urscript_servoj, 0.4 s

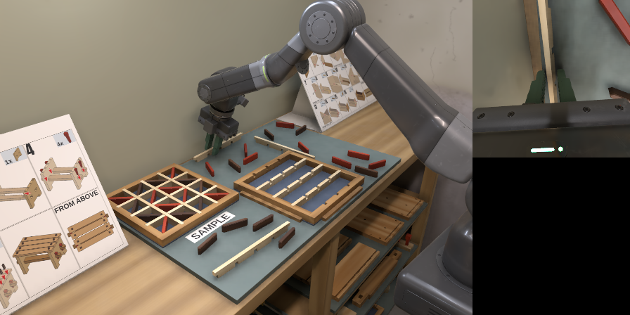R joints -11 62 51 -1 49 92, 798 75 32, 30 5 -95, -94 -16 -31, 18. Torso joints 487. Base. Camera -85 767 575, 66 -59 -46, -67 -74 -1
servoj([-0.1917, 1.0834, 0.8904, -0.0113, 0.8547, 1.6033])
rq_move(213)
set_torso([0.487])
set_base([0.000, 0.000, 0.0000])

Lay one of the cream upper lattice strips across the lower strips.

rq_move(255)
